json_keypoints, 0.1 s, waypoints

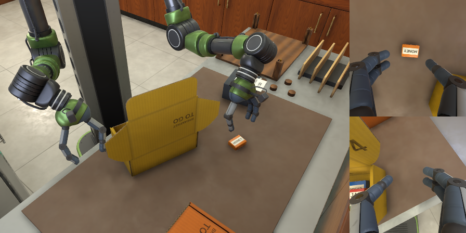R 531 -228 132, 60 2 -80, -2 -100 -3, 59, tips 0 -39 145, 12 37 147, -12 37 147. L 631 241 106, 21 -1 -98, 11 -99 3, 70, tips 0 44 145, 12 -43 147, -12 -43 147. Base. Camera 1080 -267 733, -63 36 -68, 50 87 0
{"right": {"points": [459.6, -229.6, 227.9, 532.0, -188.4, 133.0, 530.4, -267.1, 130.3], "thumb": [0.0, -38.6, 145.5], "index": [11.5, 37.3, 146.9], "middle": [-11.5, 37.3, 146.6]}, "left": {"points": [605.4, 242.3, 223.1, 635.4, 196.4, 107.3, 625.9, 285.8, 104.3], "thumb": [0.0, 44.3, 145.3], "index": [11.5, -42.7, 146.7], "middle": [-11.5, -42.8, 146.9]}, "base": [0.0, 0.0, 0.000]}

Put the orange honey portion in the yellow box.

{"right": {"points": [459.3, -229.8, 227.9, 531.8, -188.2, 133.1, 530.2, -267.7, 130.4], "thumb": [0.0, -39.3, 145.4], "index": [11.5, 38.2, 146.8], "middle": [-11.5, 38.2, 146.6]}, "left": {"points": [617.1, 232.0, 182.2, 646.3, 188.9, 65.0, 637.4, 278.9, 64.6], "thumb": [0.0, 44.5, 146.1], "index": [11.5, -43.0, 146.7], "middle": [-11.5, -43.1, 146.9]}, "base": [0.1, -0.2, 0.000]}
